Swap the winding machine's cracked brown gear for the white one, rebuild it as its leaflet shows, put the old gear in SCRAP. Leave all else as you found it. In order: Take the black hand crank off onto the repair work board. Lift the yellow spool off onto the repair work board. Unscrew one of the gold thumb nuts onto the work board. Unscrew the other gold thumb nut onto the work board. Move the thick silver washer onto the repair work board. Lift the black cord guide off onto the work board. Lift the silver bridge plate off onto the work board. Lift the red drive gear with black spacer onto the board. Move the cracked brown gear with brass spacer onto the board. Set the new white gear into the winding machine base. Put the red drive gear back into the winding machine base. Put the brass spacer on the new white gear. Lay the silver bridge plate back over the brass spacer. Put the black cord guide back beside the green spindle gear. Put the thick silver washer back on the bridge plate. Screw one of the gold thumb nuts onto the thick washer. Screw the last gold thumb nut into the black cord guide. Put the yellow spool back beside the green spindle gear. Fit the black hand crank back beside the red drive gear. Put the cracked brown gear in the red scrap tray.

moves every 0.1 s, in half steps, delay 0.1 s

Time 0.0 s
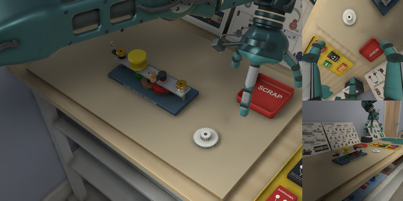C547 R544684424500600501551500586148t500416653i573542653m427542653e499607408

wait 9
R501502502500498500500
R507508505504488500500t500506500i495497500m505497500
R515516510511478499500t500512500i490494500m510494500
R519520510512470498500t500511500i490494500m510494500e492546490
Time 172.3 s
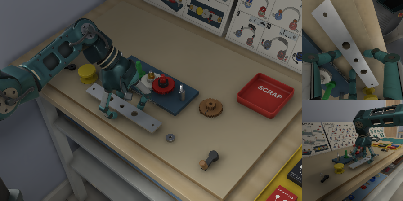C547 R464722451500600500402500521064t500460647i535520647m465520647e411653401

Rt500511491i494497495m506496495
Rt500505499i498499501m502499501
Ri496497503m503498503
Rt500501503i493496501m505497501
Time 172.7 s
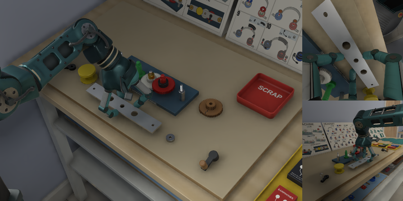C547 R464722451500600500402500521052t500468641i531518643m471517642e411653401

Rt500502500i493496497m506497498
Rt500503497i493496496
R500502500t500504497m504497497
hold
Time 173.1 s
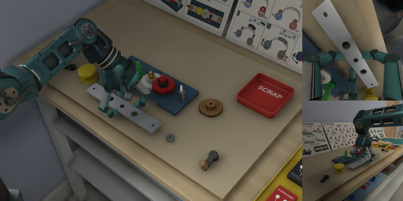C547 R464722451500600500402500521049t500468642i530517643m473516642e411653401

Rt500502499m503498498
R500496500i493495497
R502476501i493495497
R506454508m504498498
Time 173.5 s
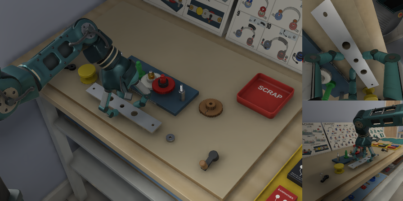C547 R464722451500600500402500521049t500468641i530517642m473516641e411653401

R523436525
R542428546
R556438564
R564456573
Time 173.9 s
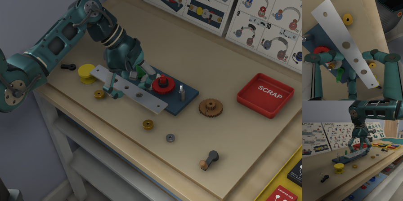C547 R470709458501600500402501521048t500468641i530517642m473515641e414652405

R562476569
R556490561500502500500
R536508538
R517516520
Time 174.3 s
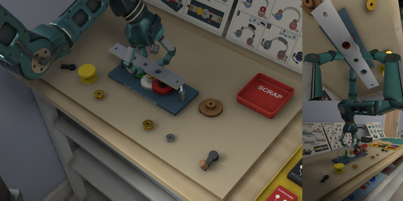C547 R482705472500600500402500521048t500468641i530517642m473515641e426647420

R503514505
hold
hold
hold
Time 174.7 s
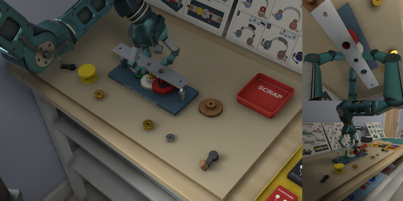C547 R484707473500600500402500521048t500468641i530517642m473515641e428645423

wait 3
R500504500497500503500
R502508501495500503500
R503512500
R500514500
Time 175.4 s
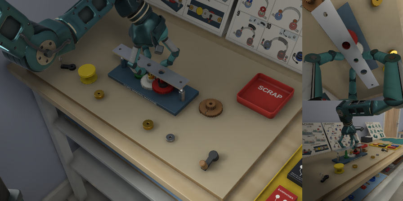C547 R484708473499600498402499522048t500468641i530517642m473515641e429644424

R500512500
R500508500
R500504500
R500502500
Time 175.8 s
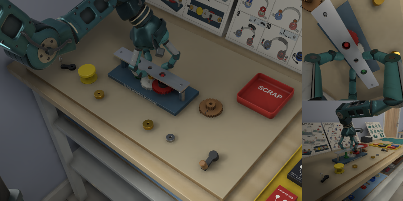C547 R484711473499600498402499521048t500468641i530517642m473515641e429644425

hold
hold
hold
R500508500499500502500
R500516500
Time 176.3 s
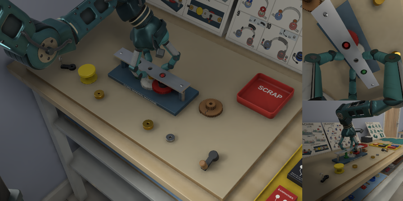C547 R484711473499600498402499521048t500468641i530517642m473515641e429644425

R500518500
R500514500
R500508500
hold
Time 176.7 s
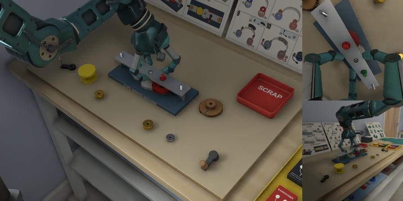C547 R484714473498600497402499522048t500469641i530517642m473515641e430644426

hold
R498502499i494496497m502499499
Rt500498502i498499500m499501502
Rt500495504i502501503m494503505
R500500500499500502500t500493505i503502504m493504505
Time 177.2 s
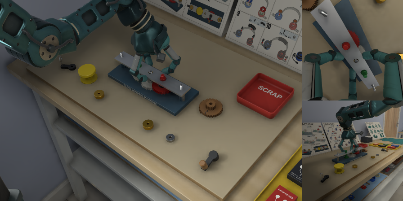C547 R484715473498600497402499522049t500468641i531518642m473516641e430644426

Rt500494503i503502503m494504503
R500500500i502501501
Rt500499500m499501500
hold
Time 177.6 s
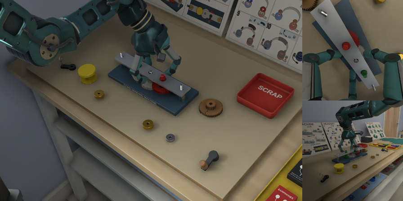C547 R484715473498600497402498522062t500461646i534520646m466520646e430643426

R499486502
R499462502
R486442507500498500500t500504495i495497492m505497492
R461432514500496500500t500512490i490494490m510494490
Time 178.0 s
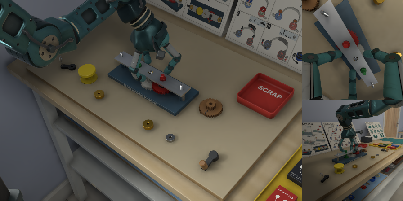C547 R484711473498600497402499522062t500461646i534520646m466520646e429644426

R434446525501494498500t500511492i490494492m510494492
R412476532501492498500i492496497m508496497
R399504537500492500500i497498499m503498499
R396518538502492501500t500502500i498499500m502499500
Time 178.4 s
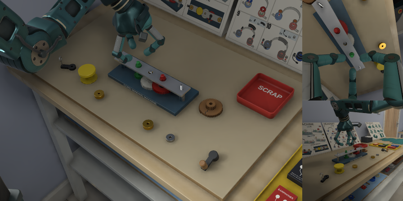C547 R471701478499600498402500517038t500473637i523513637m477514636e423646424

R396524538502492501500t500503500
R396526538502490501500t500494504i497498499m503498499
R396526538503490500500t500492502i499500500m501500500
R398524536503492500500t500500498
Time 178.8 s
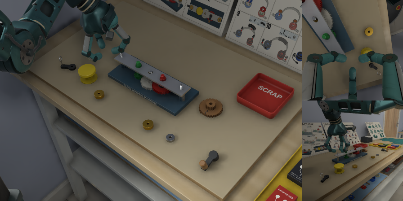C547 R450705486500600498401500511034t500473638i521512636m479512636e415647425

R403526536503492500500t500507497
R413528534502492501500t500507498
R433526526502494501500
R457524516
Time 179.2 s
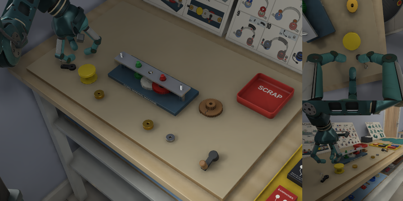C547 R429711493501600500400501505032t500475636i521512636m479512636e408646429

R479516509500498500500
hold
hold
R500500500
